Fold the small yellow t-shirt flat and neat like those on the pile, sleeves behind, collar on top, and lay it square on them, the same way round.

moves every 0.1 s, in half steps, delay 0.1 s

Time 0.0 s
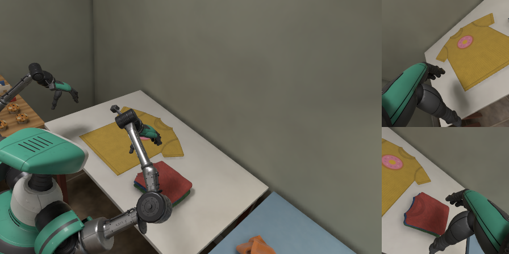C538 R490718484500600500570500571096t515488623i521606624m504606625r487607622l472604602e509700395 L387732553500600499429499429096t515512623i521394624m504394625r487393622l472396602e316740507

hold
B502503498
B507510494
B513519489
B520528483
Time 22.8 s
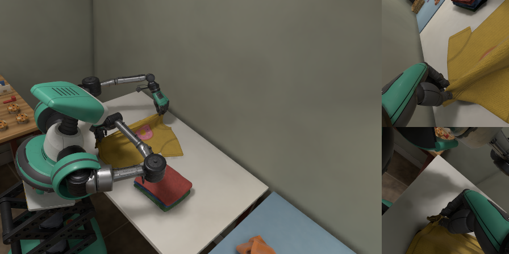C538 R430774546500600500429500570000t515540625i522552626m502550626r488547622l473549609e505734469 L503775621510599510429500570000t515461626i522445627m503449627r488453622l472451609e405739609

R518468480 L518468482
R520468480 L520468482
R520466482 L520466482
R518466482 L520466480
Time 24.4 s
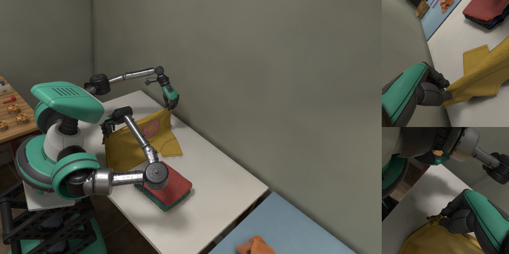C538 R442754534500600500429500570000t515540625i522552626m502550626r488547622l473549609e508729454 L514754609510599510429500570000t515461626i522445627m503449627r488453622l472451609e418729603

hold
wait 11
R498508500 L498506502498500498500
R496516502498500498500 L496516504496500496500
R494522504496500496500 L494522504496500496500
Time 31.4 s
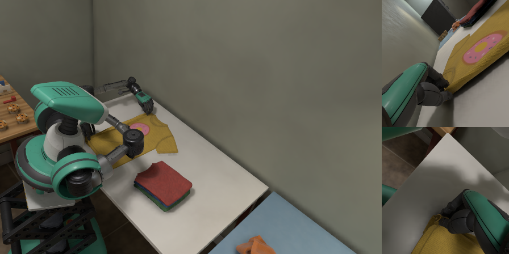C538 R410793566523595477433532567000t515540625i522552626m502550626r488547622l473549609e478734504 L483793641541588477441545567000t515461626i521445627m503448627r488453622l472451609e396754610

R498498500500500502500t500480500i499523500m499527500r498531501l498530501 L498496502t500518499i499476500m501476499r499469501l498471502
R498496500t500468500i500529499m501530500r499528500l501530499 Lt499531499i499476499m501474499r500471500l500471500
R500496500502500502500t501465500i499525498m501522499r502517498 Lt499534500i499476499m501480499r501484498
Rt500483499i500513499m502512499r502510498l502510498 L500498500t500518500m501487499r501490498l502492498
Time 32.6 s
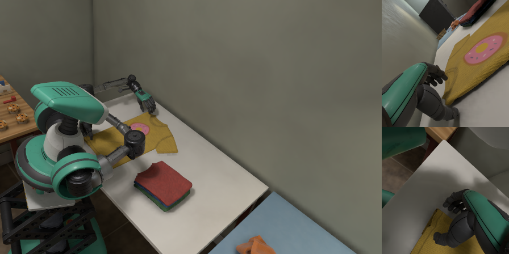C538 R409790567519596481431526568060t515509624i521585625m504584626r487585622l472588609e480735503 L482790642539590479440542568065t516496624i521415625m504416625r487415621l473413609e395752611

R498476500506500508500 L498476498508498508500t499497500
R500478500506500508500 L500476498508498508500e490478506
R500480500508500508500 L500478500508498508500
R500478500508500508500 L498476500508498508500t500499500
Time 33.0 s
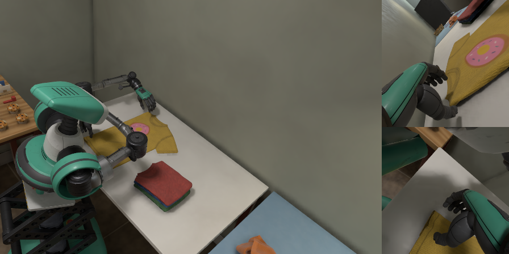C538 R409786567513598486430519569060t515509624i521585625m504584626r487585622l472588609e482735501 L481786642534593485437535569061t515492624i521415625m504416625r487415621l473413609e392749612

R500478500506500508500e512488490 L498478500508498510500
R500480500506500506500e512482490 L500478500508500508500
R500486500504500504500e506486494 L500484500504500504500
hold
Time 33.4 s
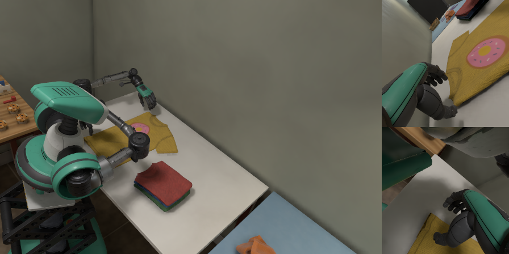C538 R409781567508599492429512570060t515509624i521585625m504584626r487585622l472588609e485733499 L481781643529595491434526571060t515491624i521415625m504416625r487415621l473413609e391746612

hold
hold
hold
hold
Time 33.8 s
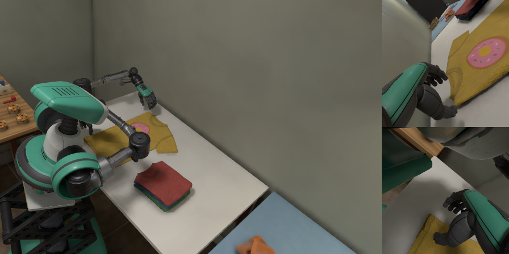C538 R408780567507599492429511570060t515509624i521585625m504584626r487585622l472588609e485732498 L481781643528596491434526570060t515491624i521415625m504416625r487415621l473413609e391745612

hold
R498500498
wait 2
R500500500
hold
R504500496 L504498494
R512498488502500502500 L512498486502500502500
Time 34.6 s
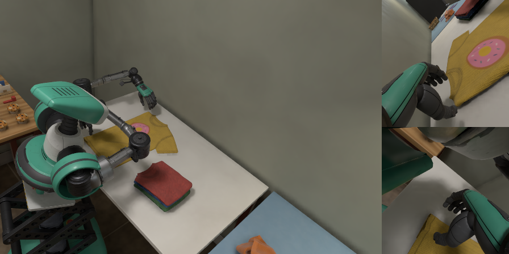C538 R408781567507599492429511570060t515509624i521585625m504584626r487585622l472588609e485732498 L481781643528596491434526571060t515491624i521415625m504416625r487415621l473413609e391745612

R518498482 L520498480504500504500
R524496478502500502500 L526496474506498506500
R526496474504500504500 L528496470506498506500
R528498472 L530496468504498506500
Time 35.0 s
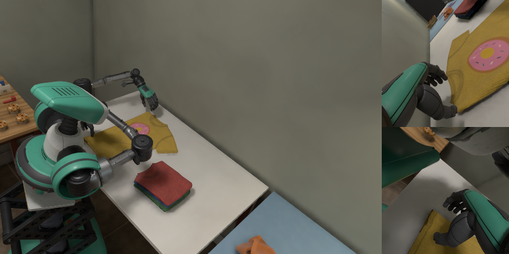C538 R412780564506600494429509570060t515509624i521585625m504584626r487585622l472588609e489733494 L484781639525597494433522571060t515491624i521415625m504416625r487415621l473413609e392745612

R530498470502500504500 L534496466504500506500
R532498468502500504500 L536496464506500506500
R536498464504500504500 L538498462508498506500
R536500464504500504500 L538498460508498506500e516490498
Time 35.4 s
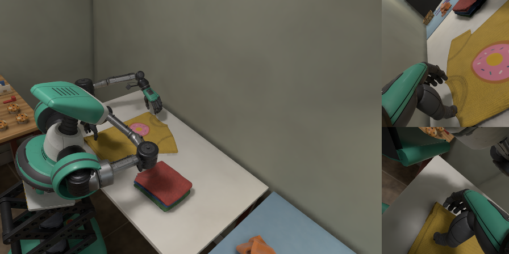C538 R418780557503600497429505570060t515509624i521585625m504584626r487585622l472588609e496735486 L491780632521598498432516571060t515491624i521415625m504416625r487415621l473413609e395745612

R538500462504500504500 L540498458506500506500e522490496
R538500462502500504500e529504444 L540498460506498506500e526492496
R540502460 L542502456506498506500e530496494
R544506456500500500500 L544504456504498504500e532496492
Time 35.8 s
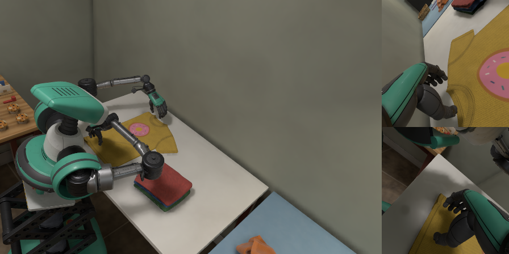C538 R426780549500600500429500570060t515509624i521585625m504584626r487585622l472588609e503737474 L499780623516599503430509571060t515491624i521415625m504416625r487415621l473413609e400743611

R544512454 L544510454504500504500
R542516456 L544516454504500504500
R538520464 L540518460504500504500
R530522472 L532520468504498504500
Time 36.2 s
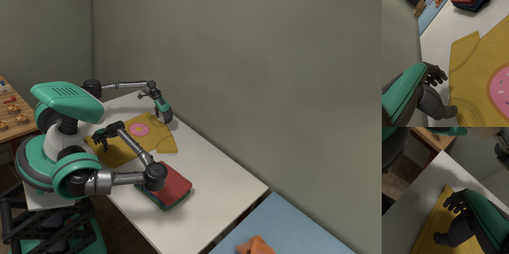C538 R435782540500600501429500570060t515509624i521585625m504584626r487585622l472588609e508739460 L508782613512599507429504571060t515491624i521415625m504416625r487415621l473413609e407743609

R520524478 L522522478504498504500
R514528486 L514528484
R508530492 L510532490
R504532496 L506536494
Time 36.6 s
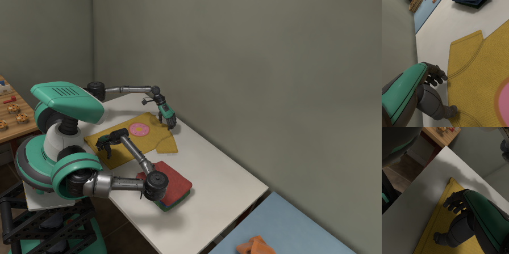C538 R440788535500600500429500570060t515509624i521585625m504584626r487585622l472588609e509743452 L513787608509599510429500570060t515491624i521415625m504416625r487415621l473413609e412744606

R502530498 L502532498
R500522498 L500524498
R500514500 L500516500
R500510500 L500510500
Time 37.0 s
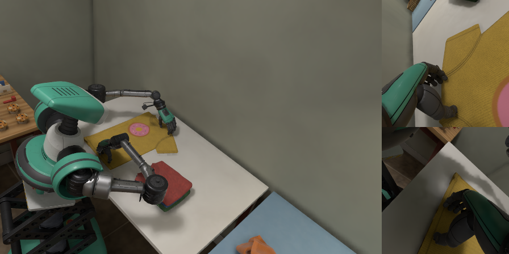C538 R440794534500600500429500570060t515509624i521585625m504584626r487585622l472588609e509746451 L514794607510599510429500570060t515491624i521415625m504416625r487415621l473413609e412747606

R500506500 L500506500
hold
L500504500
R500504500t500500501
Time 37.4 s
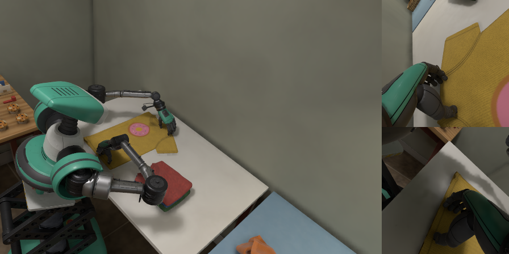C538 R440795534500600501429500570060t515509624i521585625m504584625r487585622l472588609e509747451 L514795607510599509429501570060t515491624i521416625m504416625r487415621l473413609e412748606

Ri499499500m501501500
Rt500506500i500495500m500495500r500495500l500496500 L498504500t500495500i500505500m500505500r500505500l500505500
R498504502t500505500 L496504502
R496504504i500495500m500495500r500495500l500496500 L496504504t500495500i500505500m500505500r500505500l500505500
R496504504t500504500i500495500m500495500r500495500l500496500 L494504506t500495500i500505500m500505500r500505500l500505500
R496504504t500504500i500495500m500495500r500495500 L494504506i500505500m500505500r500505500l500505500
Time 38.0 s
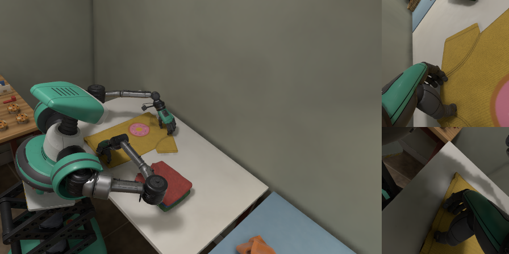C538 R440795534500600500429500570053t515512624i521580625m504580625r487580622l472583610e509747452 L514795607510599509429501570052t515487624i521419625m504420625r487420621l473418609e412748606

R496504504t500504500i500495500m500495500r500495500l500497500 L494504506t500496500i500505500m500505500r500505500l500505500
R496504504t500505500i500495500m500496500r500495500l500497500 L494504506t500496500i500505500m500505500r500505500l500505500e496492504
R496504502i500495500m500496500r500495500l500497500e500496506 L494504506t500496500m500505500r500505500l500505500
R496504502t501505500i500495500m500496500r500495500l500496500 L494504506t500496500i500504500m500505500r500505500l500505500
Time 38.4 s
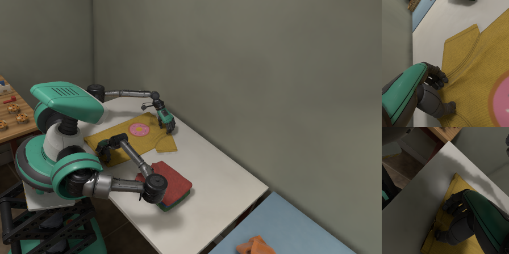C538 R439795535500600500429500570044t514515624i521575625m504574625r487573622l472579610e508747453 L513795608510599509429501570042t515483624i521423625m504427625r487426621l473425609e411747606

R496504504t501505500i500495500m500496500r500495500 L494504506t500496500i500504500m500505500r500504500l500505500
R496504504t501505500i500495500m500496500r500495500l500496500 L494504506t500496500i500504500m500505500r500504500l500505500
R496504504t500505500i500495500m500496501r500495500l501496500 L496504506t500496500i501504500m500505500r500504500l500505500
R496504504t500505500i500495500m500496501r500495500l501496500 L496504506t500496500i501504500m500505500r500504500l500505500
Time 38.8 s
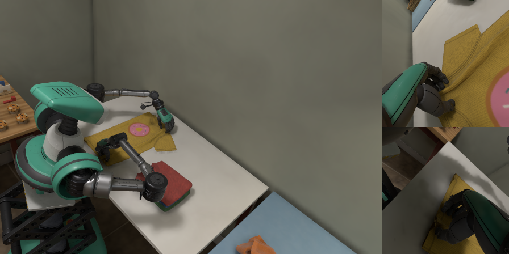C538 R438795536500600500429500570034t515519625i521569625m504569625r487567622l472574610e508746454 L512795609510599509429501570032t515478624i520427625m504433625r487432621l473431609e410747607

R496504504t500506500i500495500m500495500r500495500l500496500 L494504506t500496500i500504500m500505500r500504500l500505500
R496504504t501506500i500495500m500495500r500495500l500495500 L494504506t500495500i500504500m500505500r500504500l500505500
Rt501506500i500495500m500495500r500495500l500495500 L494504506t500495500i500504501m500506500r500504500l500505500
R498504504t501506500i500495500m500495500r500495500l500494500 L494504506t500495500m500506500r500505500l500505500
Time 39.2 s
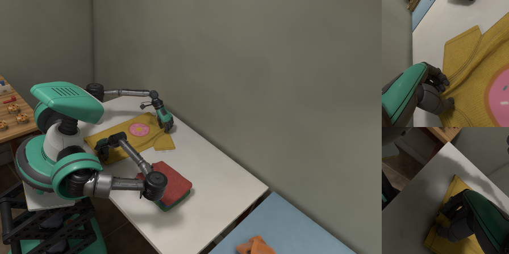C538 R437795537500600500429500570023t514525625i521563625m504563625r487560622l472569610e508746456 L511795610510599509429501570022t515473624i521432625m504439626r487437621l473438609e410747607

R496504504t500506500i500494500m500495500r500494500l500494500 L494506506t500495500i500504500m500506499r500505500l500505500
R496504504t500506500i500494500m500495500r500494500l500494500 L494506508t500495500i500506500m500506500r500505500l500505500
R496504504t500507500i500494500m500495500r500494500l500494500 L494506508t500495500i500506500m500506500r500505500l500505500
R496506504t500507500i500494500m500495500r500494500l500494500 L494506508t500495500i500506500m500506500r500505500l500505500
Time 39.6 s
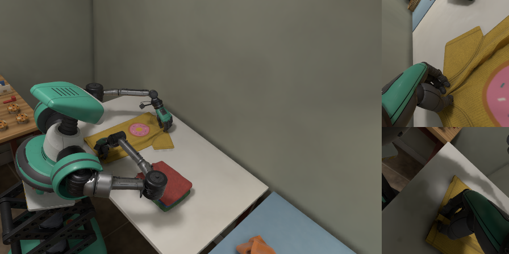C538 R436795538500600500429500570011t515530625i521557626m504557625r487553622l472561610e508746457 L510795610510599509429501570011t515468625i521437626m504446626r487443621l472444609e409747607

R496506504t501508499i500493499m500495500l500494499 L494506506t500494500i500506500m500507499r500505500l500505500
Rt501508499i500493498m500494500l500494499 Lt500493500i500506500r500505500
R498506502t501504499m500494499l500494500 L496506504t500492499i500507499r500505500
Rt503520493i499490496m501495497 Lt500496499i500508499
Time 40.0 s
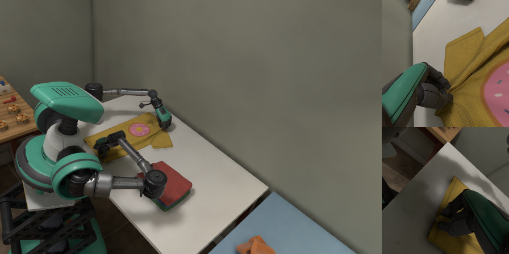C538 R436795539500600500429500570003t514534626i521551626m504551626r487548622l472553609e508746458 L510795611510599509429501570003t515465626i521443626m504450627r487450622l472450609e408747608

Rt505536485i497482492m501492495 L498508504i500508498m500504498
Rt507546475i496476488m501489493 Lt501486496m500506497
Lt503469488i499513494m501509495
Rt507546475i496477488m503487493 Lt506456478i498520490m502513493
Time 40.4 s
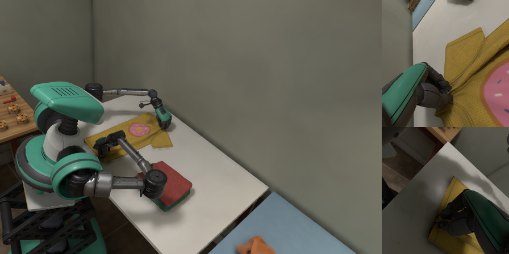C538 R436795539500600500429500570000t514535625i522549625m502551626r487547622l472549609e508746459 L509795611510599509429501570001t515466626i521447626m503451627r487453622l472451609e408747608

Lt507454474i497523488m502515491
Lt506455474
Rt507546475i497475487m504486493
hold
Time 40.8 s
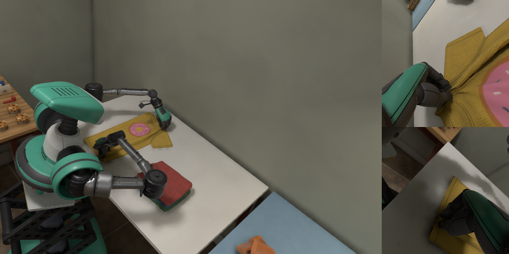C538 R435795539500600500429500570000t514535625i521549625m501551626r487547622l472549609e508746459 L509795612510599509429501570000t515462625i522446626m504450627r487453622l472451609e408747608

hold
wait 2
R500504500 L498506502
R498498502 L498500502
R496490504 L496492506
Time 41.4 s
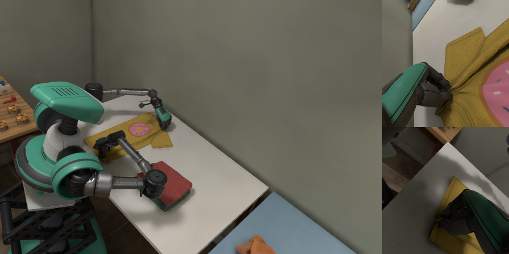C538 R436795539500600500429500570000t514535625i521550625m503552626r487547622l472549609e508746458 L509795612510599509429501570000t515462625i522446626m505450627r487453622l472451609e408747608

R494482506 L494482508
R490476506 L492474510
R488474508 L490472510
R488472512 L488472512
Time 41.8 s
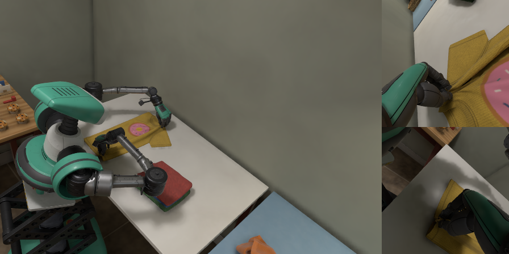C538 R434791540500600500429500570000t514535625i521549625m503552627r487547622l472549609e507745460 L508791613510599510429500570000t516462625i522446626m505450627r487453622l472451609e408746608

R486472514 L486474514
R482474514 L484474514
R482474514 L482474516
R482476516e492482526 L482476516
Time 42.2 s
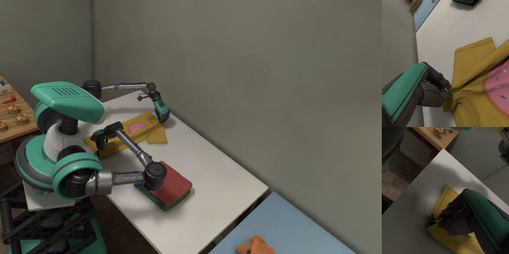C538 R431785543500600500429500570000t514535625i521549625m503552627r487547622l472549609e506742465 L505785616510599510429500570000t516462625i522446626m505450627r487453622l472451609e406744609

R482480516e492482526 L482480516
R482482516 L482482516
R482484514 L484484516
R484488512 L486486512
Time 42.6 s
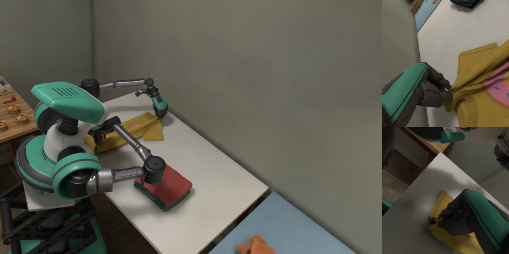C538 R427781547500600500429500570000t514535625i521549625m503552627r487547622l472549609e505739471 L501781620510599510429500570000t516462625i522446626m505450627r487453622l472451609e403743610

R492494506 L492492506
hold
L500500500
hold
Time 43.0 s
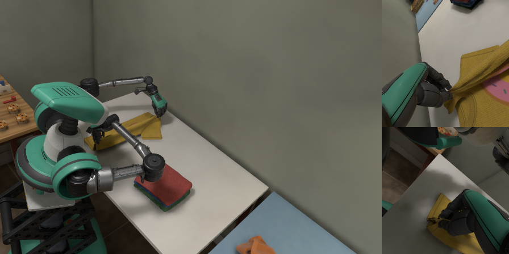C538 R426780548500600500429500570000t514535625i521549625m503552627r487547622l472549609e504738473 L500780622510599510429500570000t516462625i522446626m505450627r487453622l472451609e402742610

hold
R498500500
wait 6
R494492504 L494492504
R490484508 L490484510
R486480512 L486478514
